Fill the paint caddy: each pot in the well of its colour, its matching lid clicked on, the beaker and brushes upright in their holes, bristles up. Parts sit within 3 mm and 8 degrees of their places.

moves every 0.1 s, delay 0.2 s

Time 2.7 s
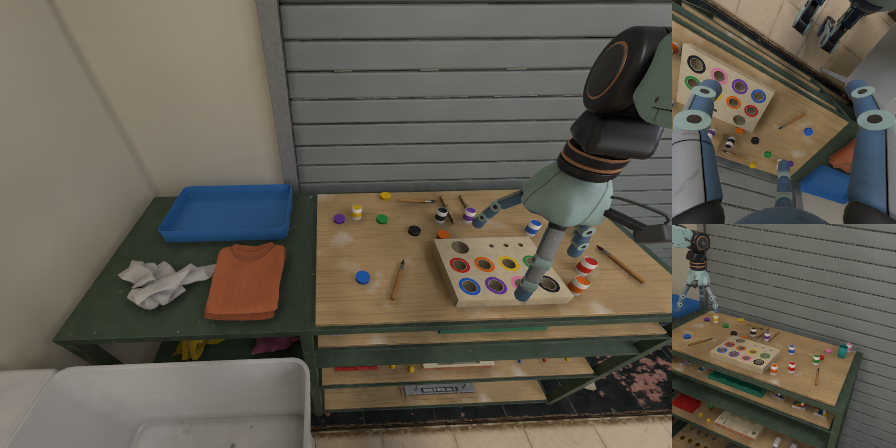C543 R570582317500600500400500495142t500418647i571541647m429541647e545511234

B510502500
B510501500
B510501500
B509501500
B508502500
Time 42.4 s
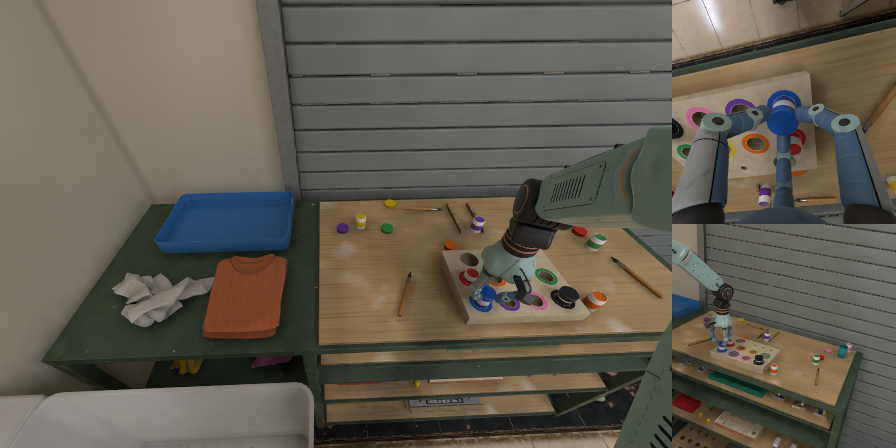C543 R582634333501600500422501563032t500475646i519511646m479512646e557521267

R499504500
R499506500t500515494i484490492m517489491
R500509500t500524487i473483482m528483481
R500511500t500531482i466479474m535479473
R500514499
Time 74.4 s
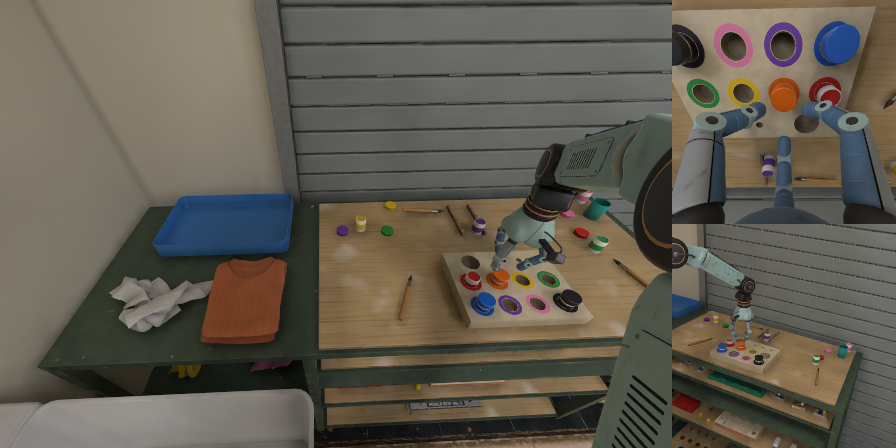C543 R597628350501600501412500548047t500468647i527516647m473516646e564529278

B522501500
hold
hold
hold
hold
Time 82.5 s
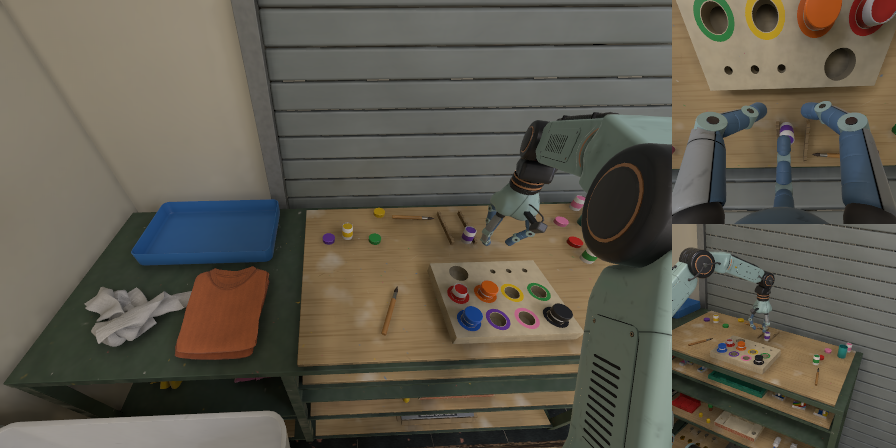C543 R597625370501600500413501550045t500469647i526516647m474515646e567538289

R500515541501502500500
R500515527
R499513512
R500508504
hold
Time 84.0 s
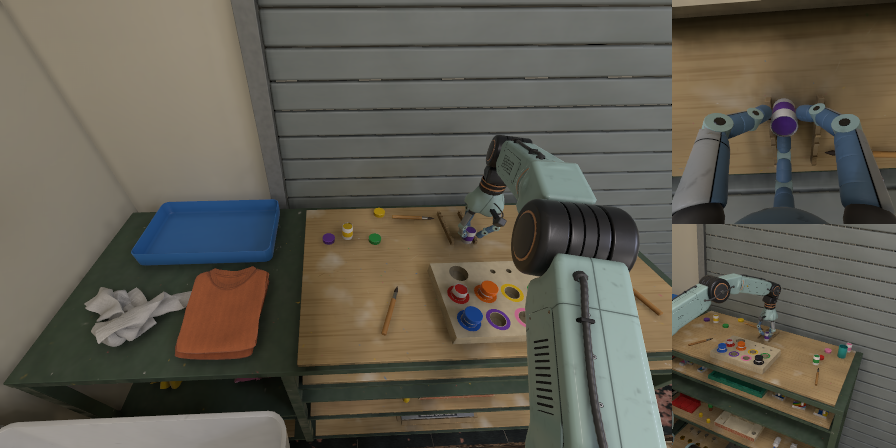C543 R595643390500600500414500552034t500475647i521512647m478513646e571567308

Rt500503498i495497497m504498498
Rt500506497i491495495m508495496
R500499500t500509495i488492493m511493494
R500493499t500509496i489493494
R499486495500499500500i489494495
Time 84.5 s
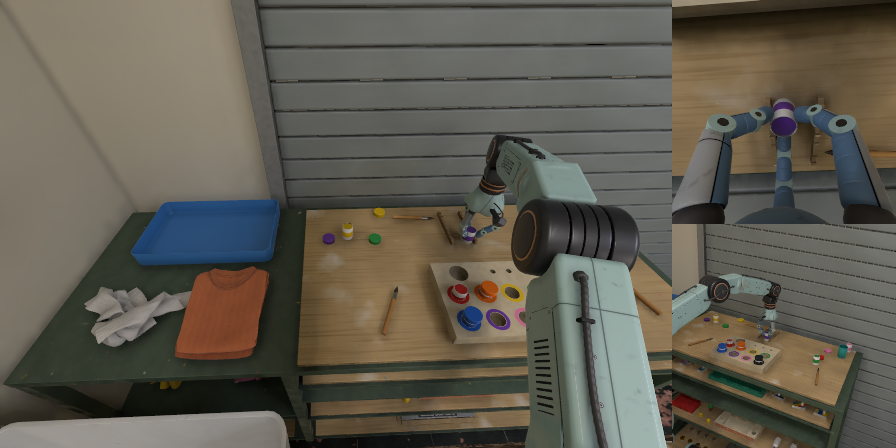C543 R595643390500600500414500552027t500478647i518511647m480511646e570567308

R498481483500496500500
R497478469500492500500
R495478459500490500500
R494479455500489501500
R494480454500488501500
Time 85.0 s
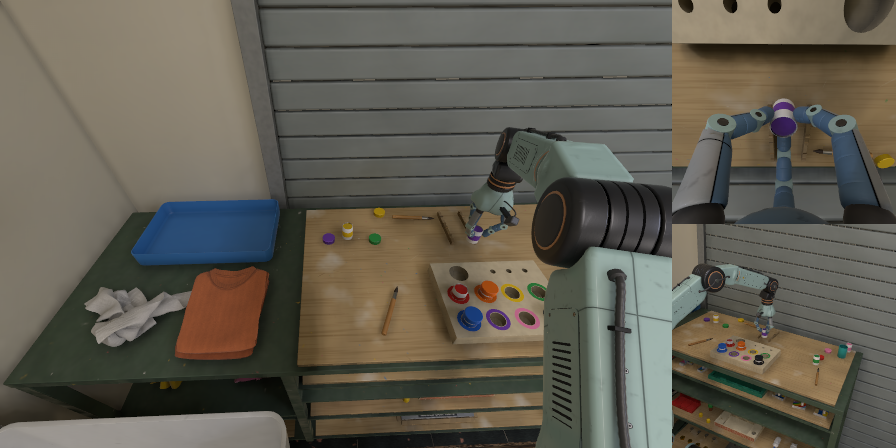C543 R595635383500600500411500546027t500479646i518510646m481511646e569554301

R495481453499488500500
R495484452499488500500
R494487452499488500500
R494492451499488500500
R494496450499488500500
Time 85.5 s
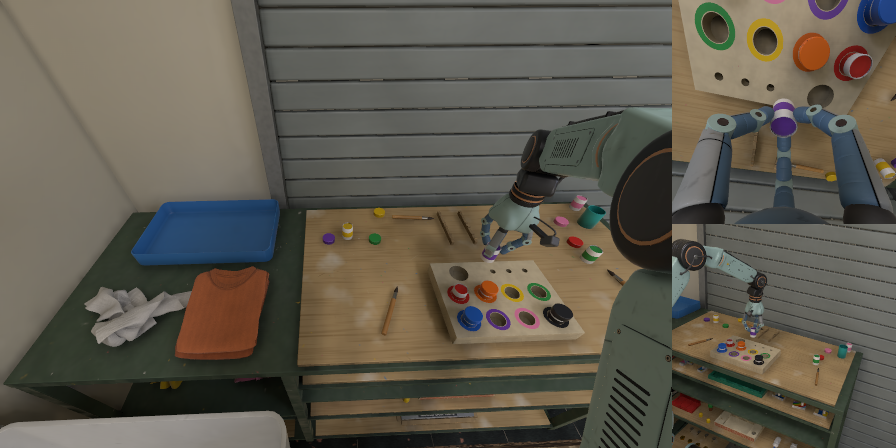C543 R591624355499600501403499523027t500479646i518510646m481511646e563531281

R494499450499489500500
R494503451499489500500
R496513460499491500500
R497522471499493500500
R498523484499496500500
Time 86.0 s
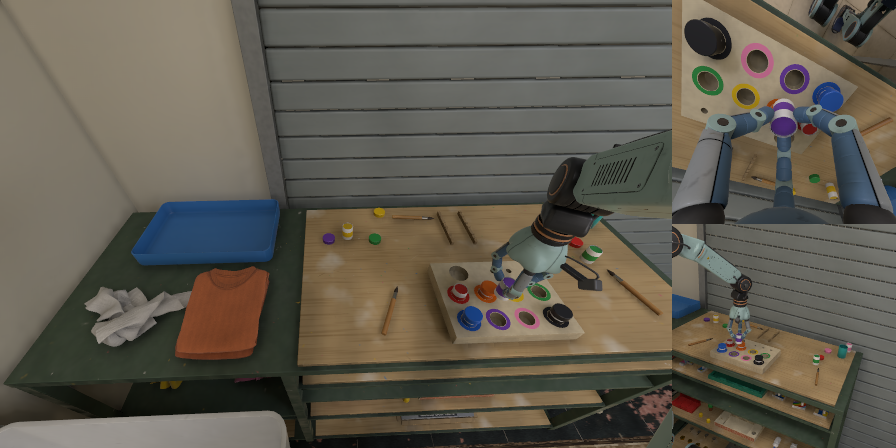C543 R588624328500600501400500502027t500479646i518510646m481511646e556518261

R499517494
R500509499
hold
hold
hold
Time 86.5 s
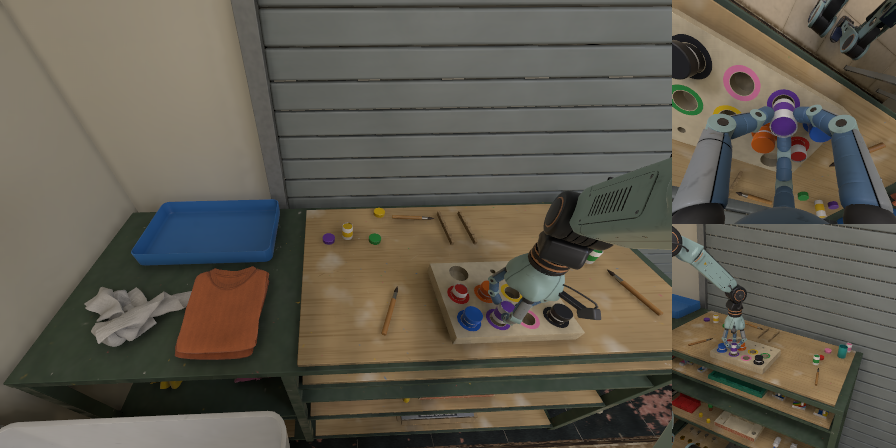C543 R587633322500600500400500497027t500479646i518510646m481511646e556517260

R500502500
R500504499501500500500
R500505499
R500506500
R500510500
R500512500t500506498i492496497m508495497
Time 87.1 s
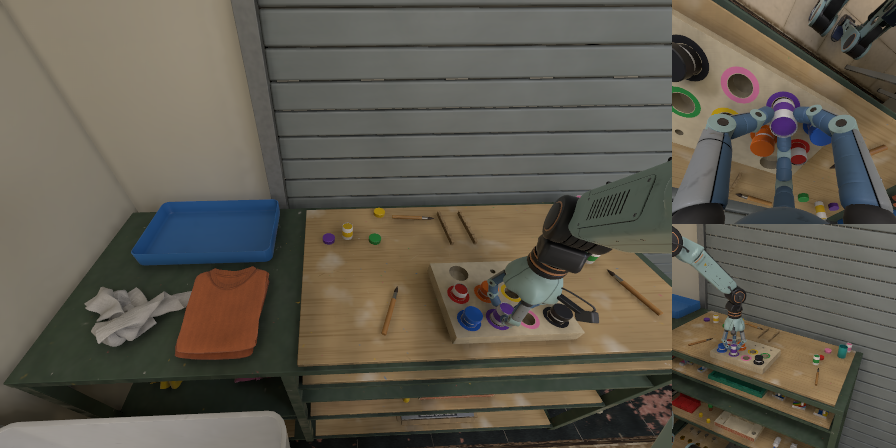C543 R587635322500600501400500497027t500479646i518510646m481511646e556518261

R500511500t500502499i497498499m503498499
R500509500t500499500i501500500m499501500
Rt500497500i503502500m497502500
Rt500495500i504503500m496502500
Rt500493500i507504500m494503500
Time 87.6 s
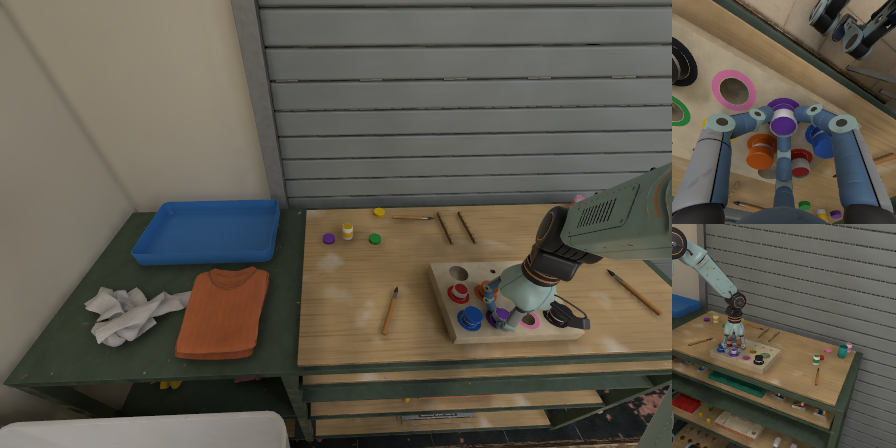C543 R587640322499600501400500497029t500477647i519511647m479512646e558519264

Rt500495500m496502500
Ri504502500m498501500
R500499500
R499493500
R497485502t500499500m499501500
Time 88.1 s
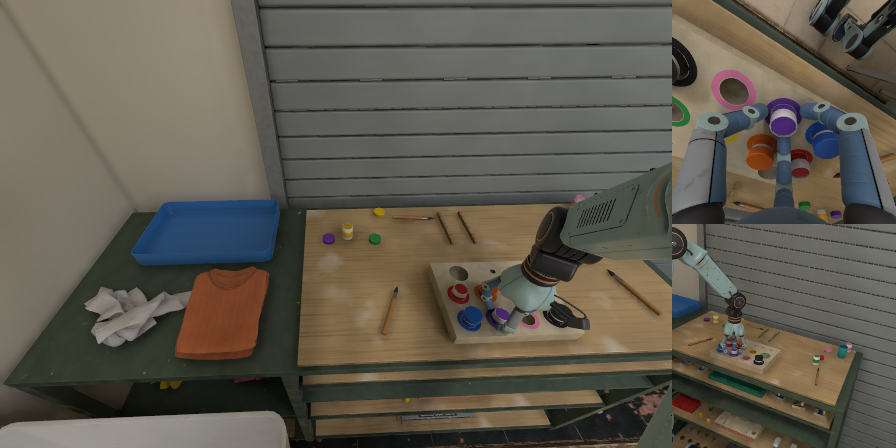C543 R587640322500600501400500497043t500471646i526515647m474515646e558519264

R490476509
R481473518
R471482526500499501500
R464493532
R461499536499500501500
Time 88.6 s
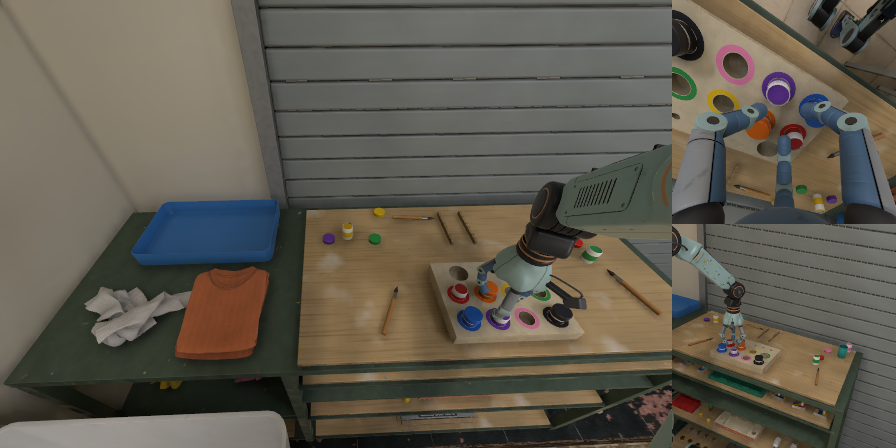C543 R581629327500600501400500497045t500470646i526515647m474515646e555517260

R461500536
R460501536500500501500
R460501535
R460501535500500501500
R461500535
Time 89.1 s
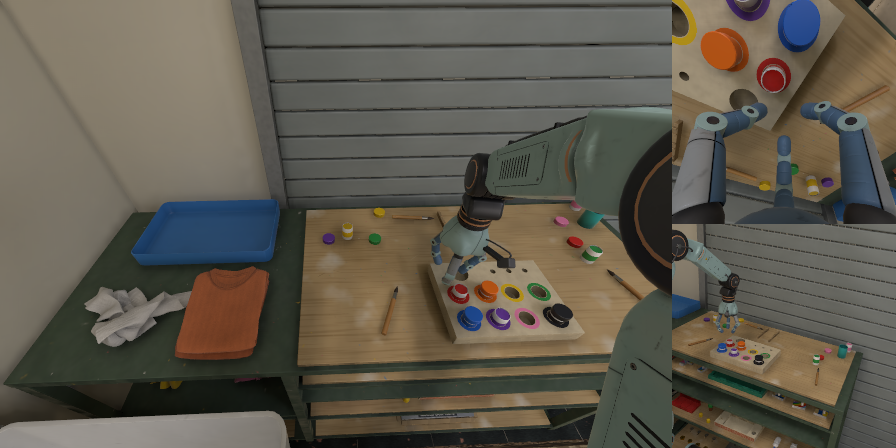C543 R560629347499600500400499496045t500470646i526515647m473516646e552522270

R461500535
R460501535500501501500
R461501535500501500500
R461501535
R460501535501501500500
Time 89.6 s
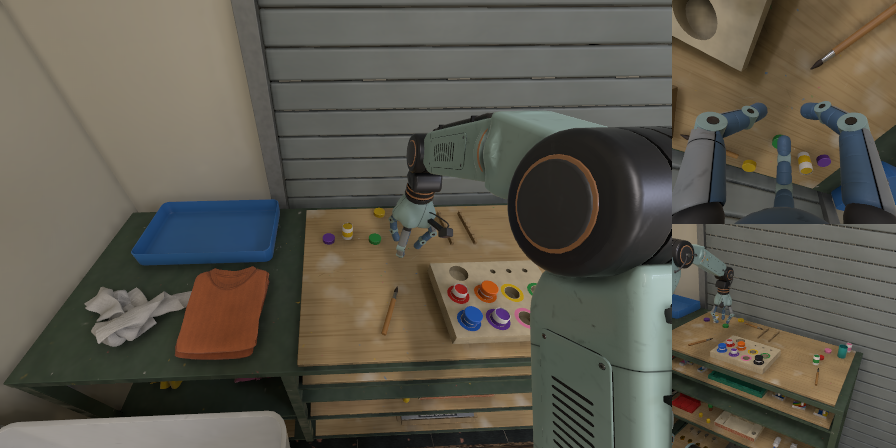C543 R538629366499600499400498497045t500470646i526515647m473516646e545532285

R460501535501502500500
R461501535501502500500
R461501536501502500500
R464503533
R470507528501501500500
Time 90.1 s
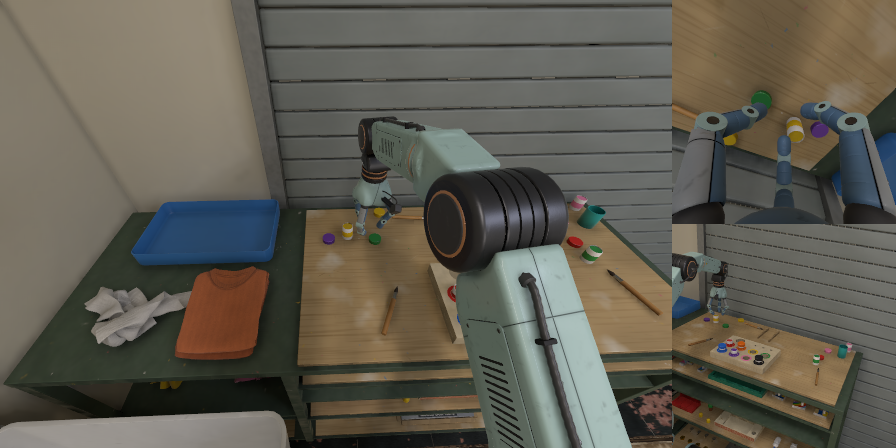C543 R516629385500600499400500500045t500470646i526515647m473516646e535550300

R481511518501501500500
R492514508
R498508503
R499502501501500500500
hold
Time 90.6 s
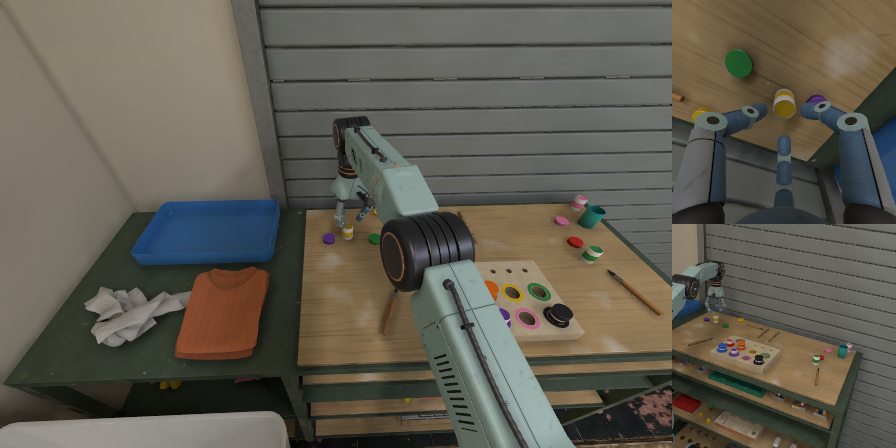C543 R505634395500600499400500502045t500470646i526515647m473516646e527575311

hold
R501508499
R502516498t500505500i495497500m504497500
R501519498
R500517499t500505500
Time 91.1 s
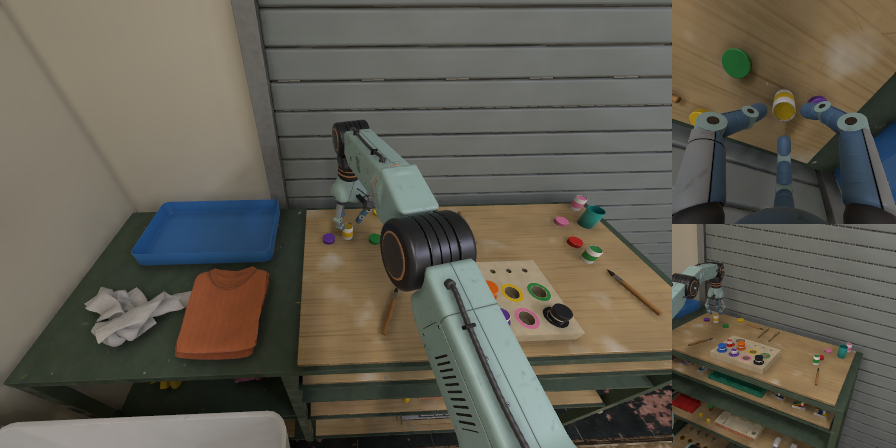C543 R505637395500600500400500502045t500470646i526515647m473516646e527574311

R500510500t500505500i495497500m504498500
Rt500505500i495497500m504498500
Rt500505500i495497500m504498500
Rt500501500i499499500m504498500
Rt500502499i496497498m503498499
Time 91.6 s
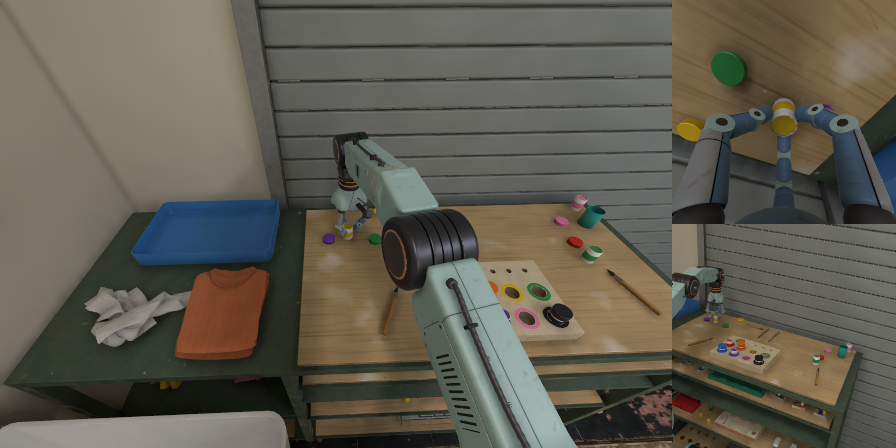C543 R505643394500600500400500502030t500478647i519511647m479512647e527573310

Rt500506498i492495496m507496497
R500499499t500507497i491495495m507496496
R502493499
R506486497500501500500
R519484490500502500500i492495497m507496497
R532486482500503500500
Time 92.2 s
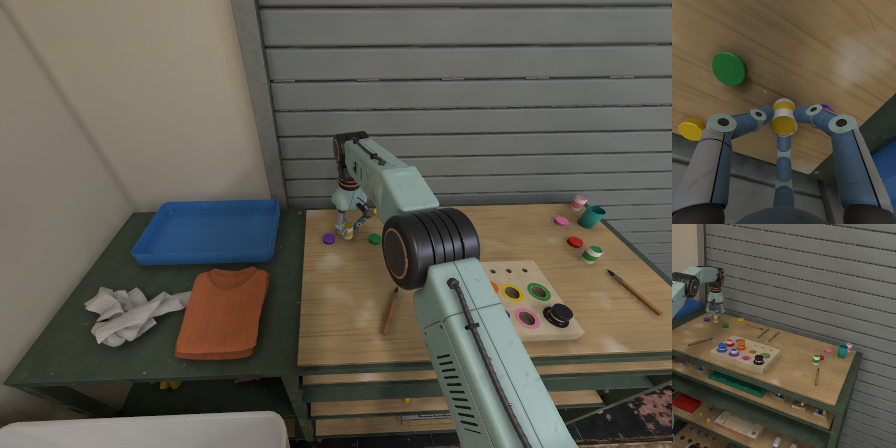C543 R506641394500600500400500502027t500479646i518511646m480511646e528572310

R541487476500504500500
R545489474500504500500t500507497i491494495m509495496
R546491474500504500500t500508497i489493495m510495496
R547491474499505500500m511494496
R546491474499505500500
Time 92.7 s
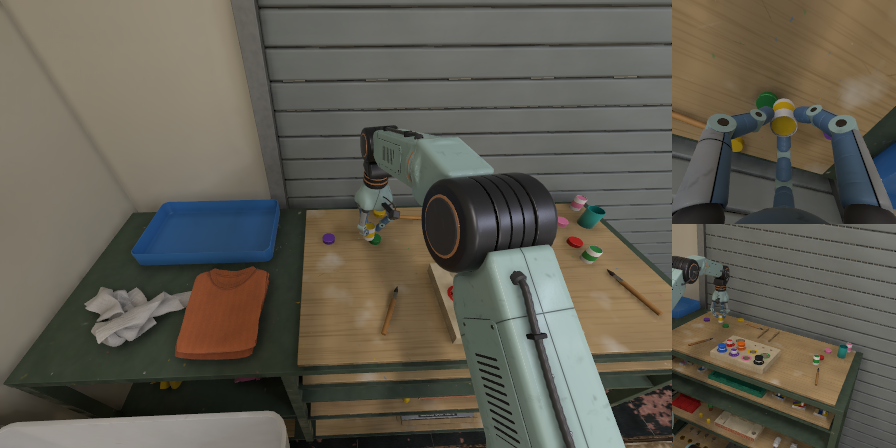C543 R523634385500600501400500508027t500479646i518511647m480511646e537551301

R546491474499504500500
R546491474499504499500
R547491474500505499500
R546491474500505499500
R546490474499504500500t500507497i491494496m509496496
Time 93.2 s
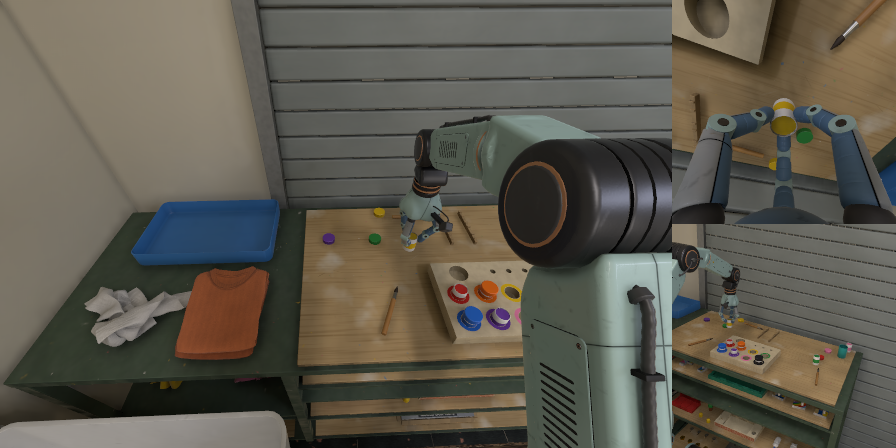C543 R548629370500600500401500516027t500479646i518510647m480511646e548536289

R546491474499504500500t500508497i490493495m510495496
R546492474500504499500t500507497i491494496m509496496
R546493474500505499500t500506497i492495496m507496496
R546494474499505500500t500507497i490494496m508495496
R547496474499504500500t500506498i491495496m507496497
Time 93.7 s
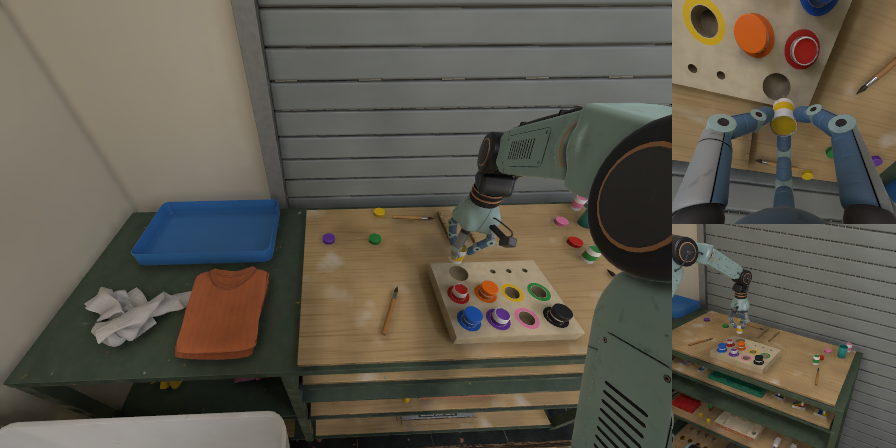C543 R574625356500600501403500524027t500479646i518510647m481511646e556527277

R546500474499504499500
R539510478500504499500i492495496
R531520483500503499500t500507497i491494496m509496497
R518522490i492495496m508496497
R507518496i491495496m509496496
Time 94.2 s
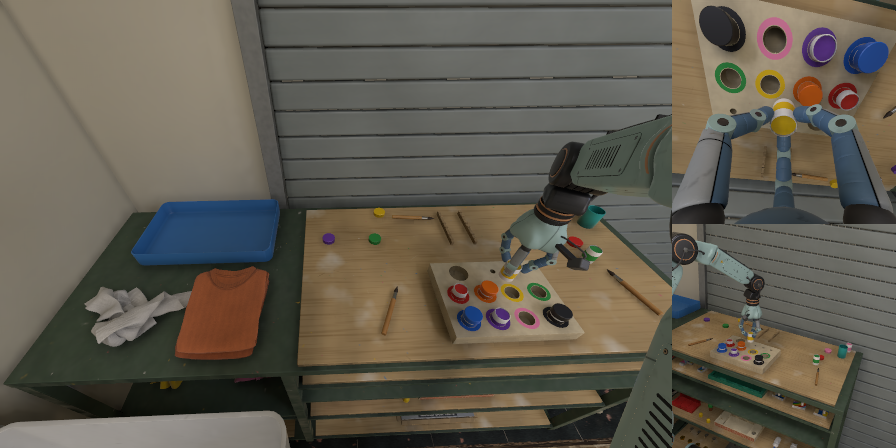C543 R598625342500600501405500532027t500479646i518510647m480511646e563524272

R501511499m508496497
R500504500t500506498i492495497m507496497
hold
hold
R500501500
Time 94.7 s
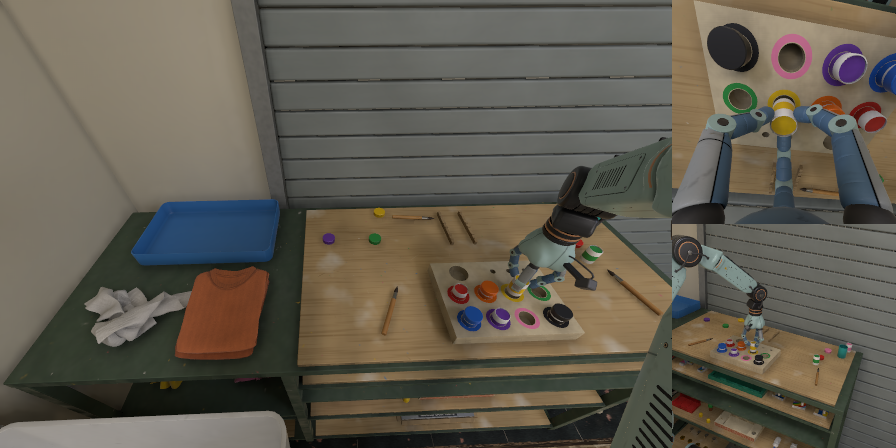C543 R603633339500600500406500533027t500479646i518511647m480511646e565526274

R500503500499500501500
R500505500
R500507500
R499510500
R499512500t500504498i494496497m505497498
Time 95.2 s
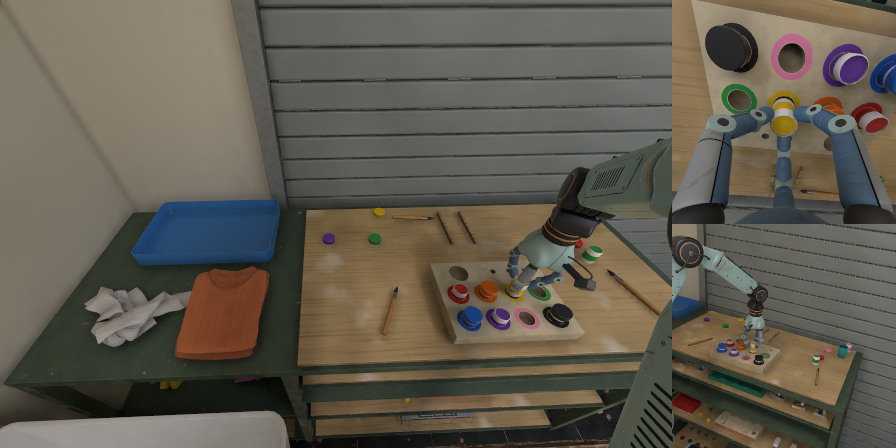C543 R603633339500600500406500533027t500479646i518510647m480511646e566527275

R500511500t500501499i498499499m502499499
R500508500t500499500i501501500m499501500
R500504500t500497500i503502500m497502500
Rt500495500i504503500m496503500
Rt500493500i507504500m494504500
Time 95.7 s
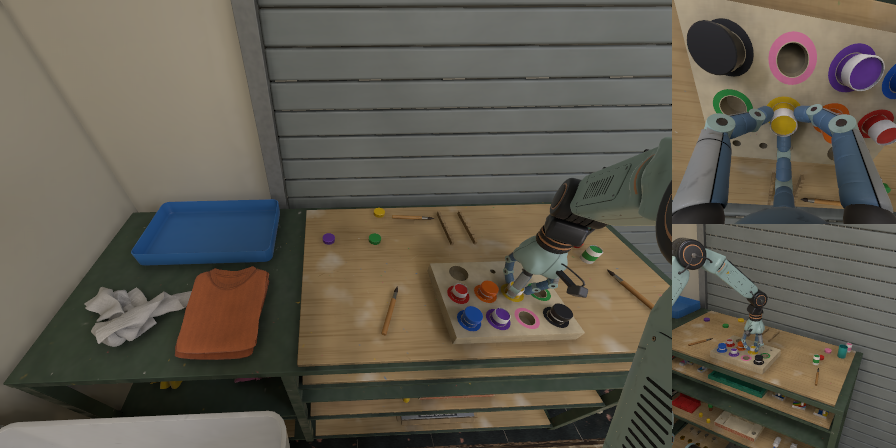C543 R603639339500600499406500533029t500478646i519511647m480512646e567528277

Rt500495500i505503500m497502500
hold
R500499500
R501492500
R503484501t500499500m499500500
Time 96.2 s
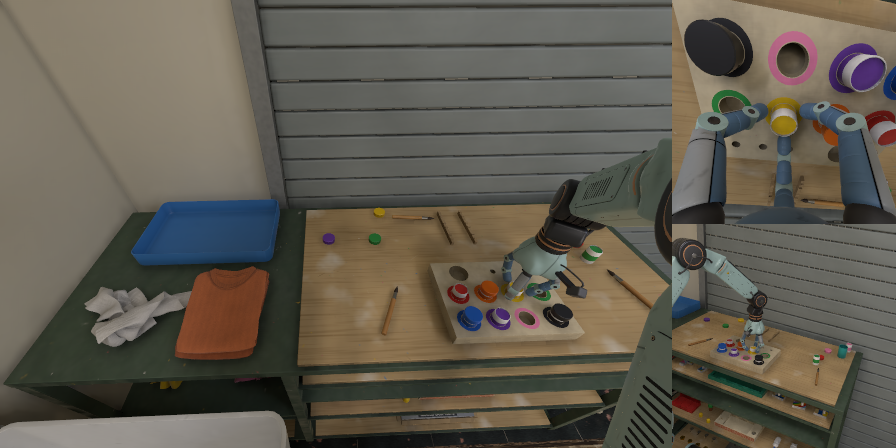C543 R603640339500600499406500533043t500471646i525515647m474515646e567528277

R511474505501502499500
R522470510502504499500
R535479515503505498500
R545492520504507498500
R549501523505508497500
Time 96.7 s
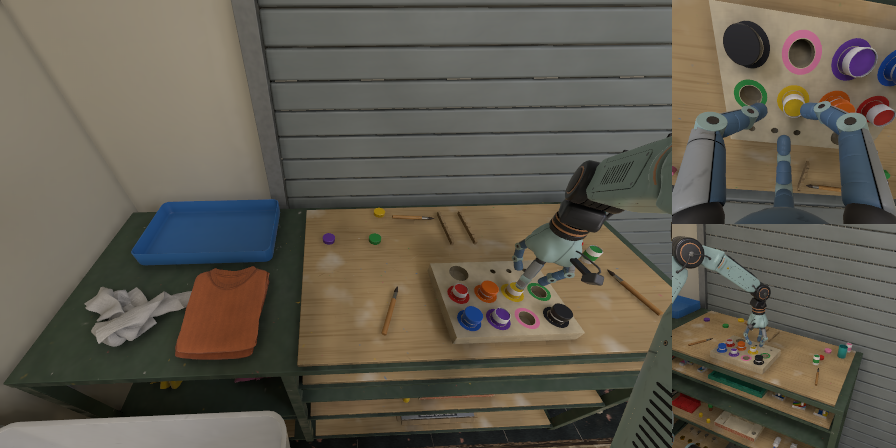C543 R608629341501600501407500536044t500470646i526515647m474515646e568527275

R550503523505508497500
R549503522505507497500
R550504522505507496500
R550504522505507496500
R550504522505508497500
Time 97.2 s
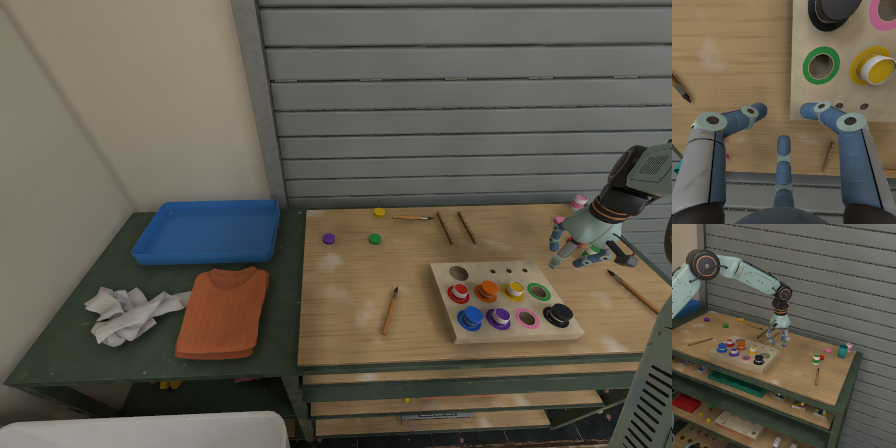C543 R634628353505599508412501548044t500470646i526515647m474515646e581538283

R549504523506508497500
R548504523506507496500
R545504521505507497500
R540505519504506497500
R528509513503504498500
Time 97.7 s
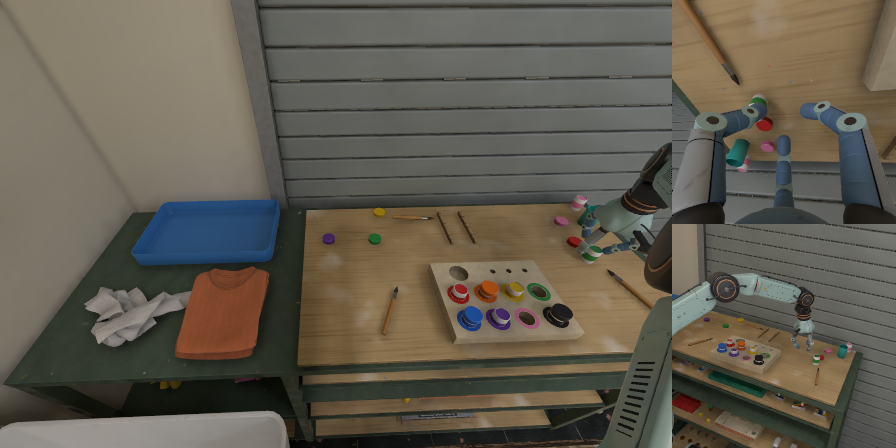C543 R661630365513598516420500560044t500470646i526515647m474515646e597557290

R515513507502502499500
R506510503
hold
hold
hold
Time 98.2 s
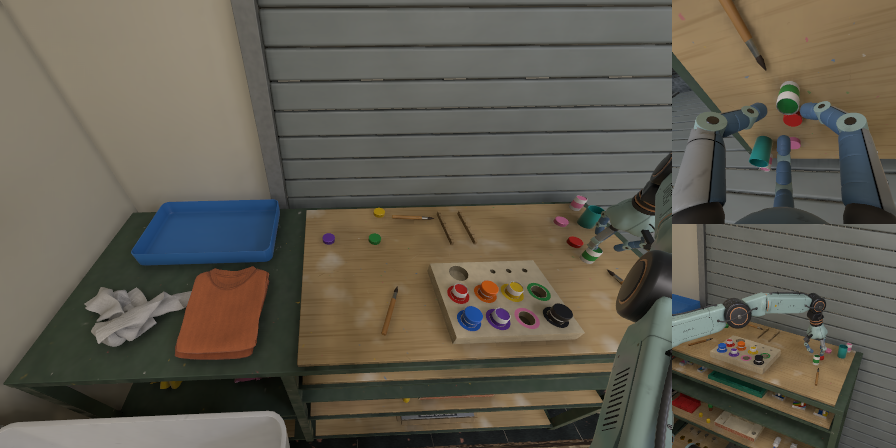C543 R674634371516597519424500565044t500470646i526515647m474515646e607579294

R499508500
R498516500t500505500i495497499m504498500
R498519499499500500500
R499518499i495497500m504498500
R500511500t500505500i496497500m504498500
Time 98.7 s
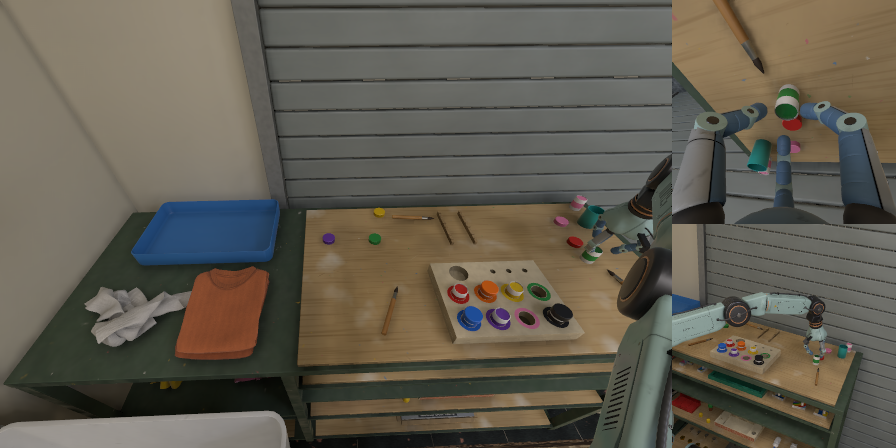C543 R674638371516597519424500565043t500470646i525515647m474515646e606577294

R500503500i496498500m504498500
Rt500505500i496497500m504498500
Rt500499500i499500500m504498500
Rt500503499i496497498m504498498
Rt500506497i492495496m508495496
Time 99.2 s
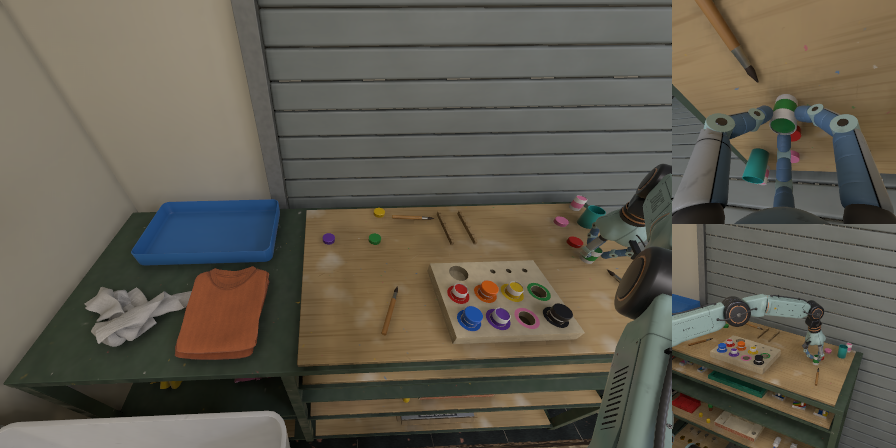C543 R674642371516597518424500565030t500477647i519511647m479512647e606578294

R500499500m507496496
R499494499m506496497
R495487498
R484485491500499500500t500506498
R472486484500497500500i492496496
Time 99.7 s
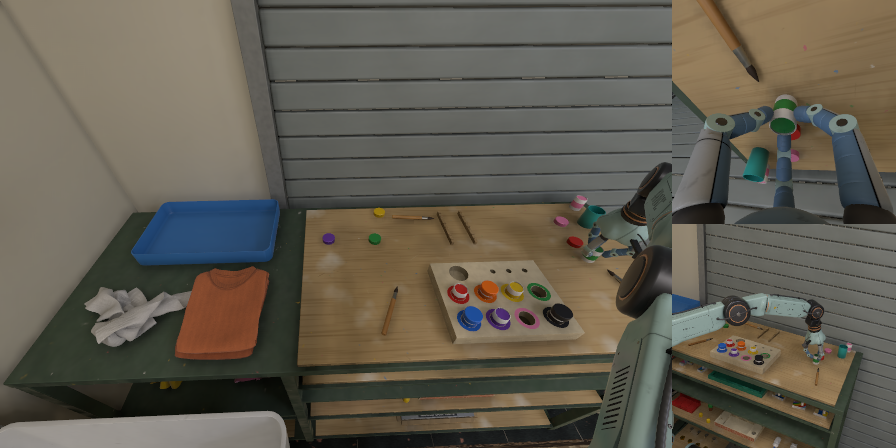C543 R673641370516597518424500565028t500478646i519510646m481511646e605577294

R463488478500496500500i491495496m507495497
R458491475500495500500t500507497m508495496
R456493474499495500500t500508497i490494495m509494496
R455494473499495501500
R456494473499495501500
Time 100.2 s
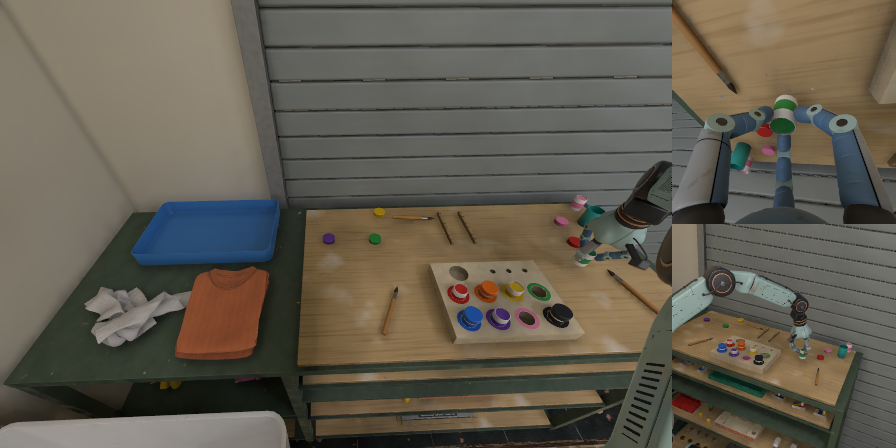C543 R656634360516597520420500560028t500478646i518510646m481511646e592550287

R457493474499495501500
R457493475499496501500
R457494475499496501500
R461496477499496501500
R468498481499496501500
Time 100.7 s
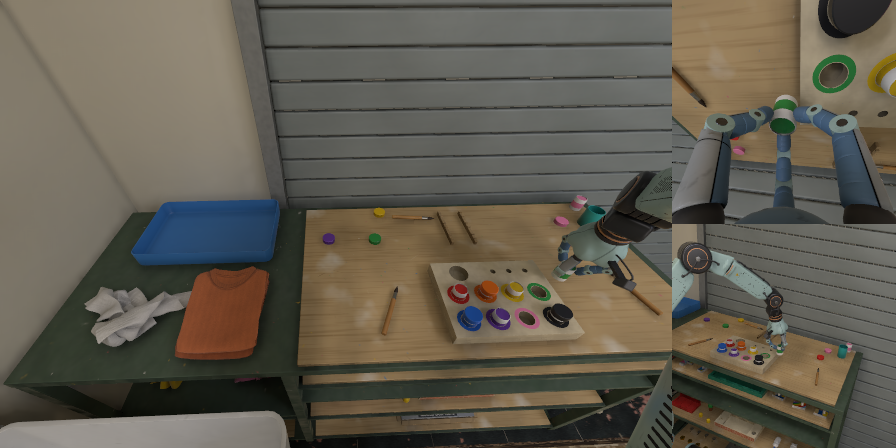C543 R634631348514597521415500553027t500478646i518510646m481511646e575530275

R480504488
R491509495
R497508499500499500500
R499503500500499500500
hold
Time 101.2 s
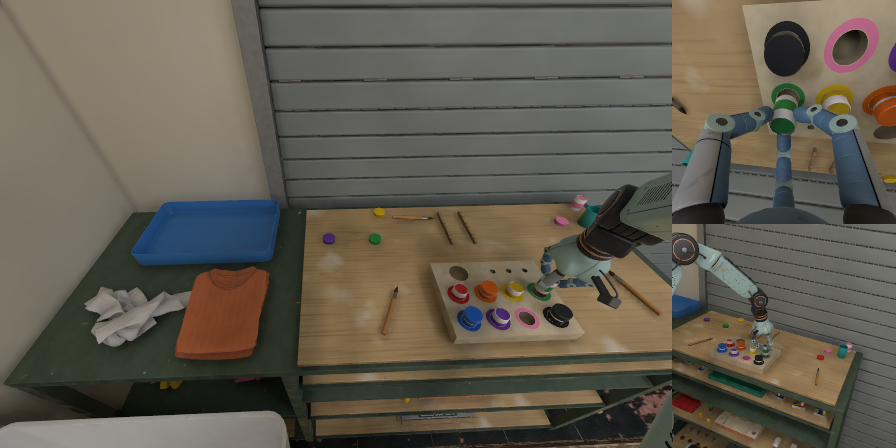C543 R619632339512597521413500549027t500478646i518510646m481511646e567523269

hold
R501502500498500500500
R501504501496500500500
R500506501
R499507500
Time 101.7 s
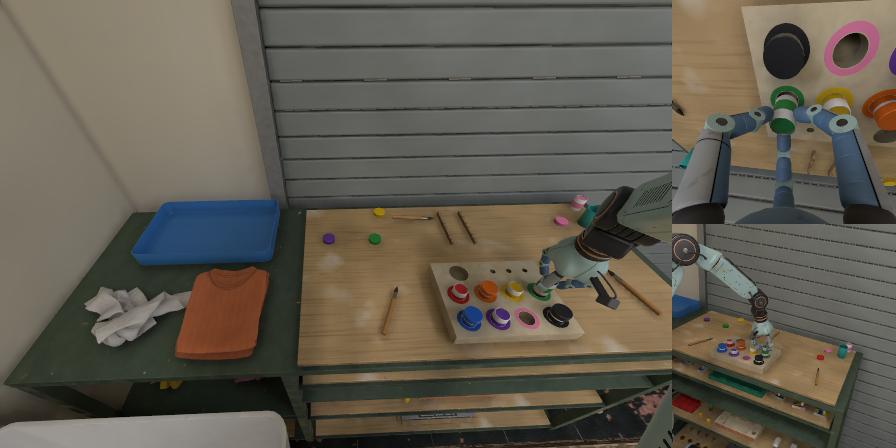C543 R619633339512597520412501548027t500478646i518510646m481511646e567524269

R499510500
R500512500t500506498i493495497m507496498
R500511500t500502499i498498499m502499499
R500508500t500499500i501501500m499500500
Rt500497500i503502500m497501500
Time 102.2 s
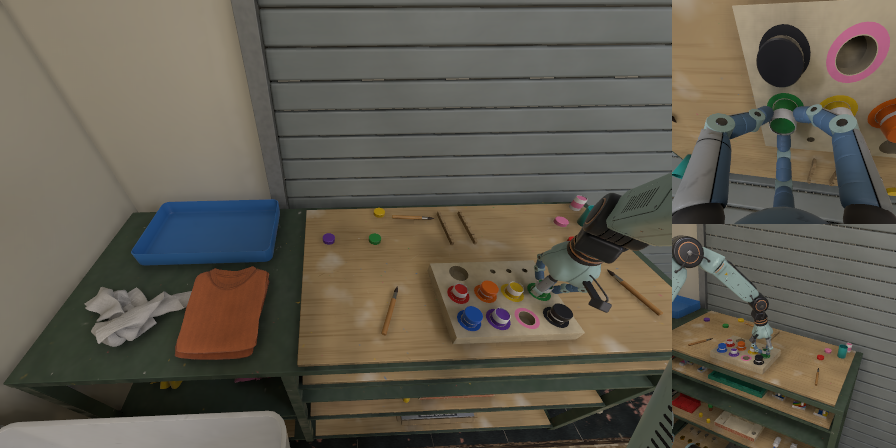C543 R619638339512598518412502548028t500478646i518510646m481511646e569526272

R500501500t500495500i504503500m496502500
Rt500494500i506504500m495503500
Rt500496500i505503500
R501499500
R501493500
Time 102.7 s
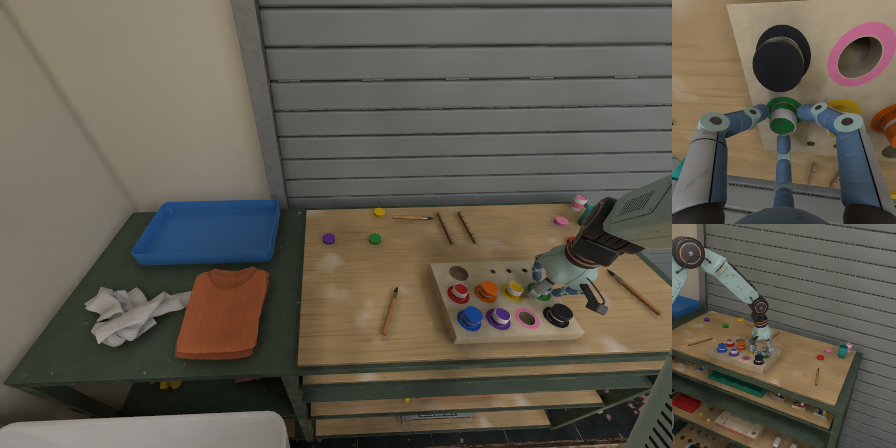C543 R619640340512598518412502548039t500471646i523514646m476513646e569526273

R499484501t500496500i503502500m497502500
R493473504i503502500
R485467508499500501500
R473476514498499502500
R462490521498499503500
